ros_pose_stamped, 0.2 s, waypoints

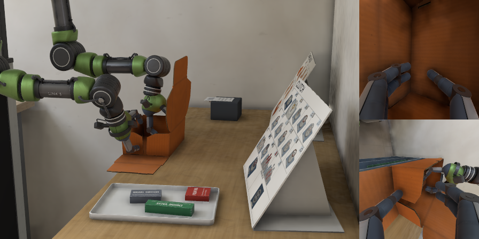R 428 -31 951, 11 88 -45, -11 46 88, 66, tips 0 -42 145, 12 41 147, -12 41 146. L 488 126 911, 47 -26 -84, -86 6 -50, 33, tips 0 25 145, 12 -25 147, -12 -25 147. Base. Camera 904 -1536 1367, -21 95 -23, 98 22 -1
right_pose: {position: {x: 0.4277, y: -0.0305, z: 0.9507}, orientation: {x: -0.019, y: 0.852, z: 0.517, w: 0.077}}
right_gripper: {position: 0.0657}
right_thumb: {thumb_x: 0.0000, thumb_y: -0.0421, thumb_z: 0.1455}
right_index: {index_x: 0.0115, index_y: 0.0409, index_z: 0.1466}
right_middle: {middle_x: -0.0115, middle_y: 0.0406, middle_z: 0.1464}
left_pose: {position: {x: 0.4882, y: 0.1264, z: 0.9115}, orientation: {x: -0.631, y: 0.723, z: -0.265, w: 0.096}}
left_gripper: {position: 0.0327}
left_thumb: {thumb_x: 0.0000, thumb_y: 0.0249, thumb_z: 0.1454}
left_index: {index_x: 0.0115, index_y: -0.0251, index_z: 0.1469}
left_middle: {middle_x: -0.0115, middle_y: -0.0246, middle_z: 0.1466}
base: {forward: 0.0000, left: 0.0000, turn_left: 0.000}

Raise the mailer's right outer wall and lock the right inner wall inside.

right_pose: {position: {x: 0.4147, y: -0.0641, z: 0.9607}, orientation: {x: -0.021, y: 0.853, z: 0.516, w: 0.074}}
right_gripper: {position: 0.0658}
right_thumb: {thumb_x: 0.0000, thumb_y: -0.0413, thumb_z: 0.1455}
right_index: {index_x: 0.0115, index_y: 0.0404, index_z: 0.1465}
right_middle: {middle_x: -0.0115, middle_y: 0.0415, middle_z: 0.1463}
left_pose: {position: {x: 0.4881, y: 0.1263, z: 0.9047}, orientation: {x: -0.630, y: 0.724, z: -0.264, w: 0.097}}
left_gripper: {position: 0.0473}
left_thumb: {thumb_x: 0.0000, thumb_y: 0.0399, thumb_z: 0.1484}
left_middle: {middle_x: -0.0115, middle_y: -0.0248, middle_z: 0.1464}
base: {forward: 0.0003, left: -0.0001, turn_left: 0.000}
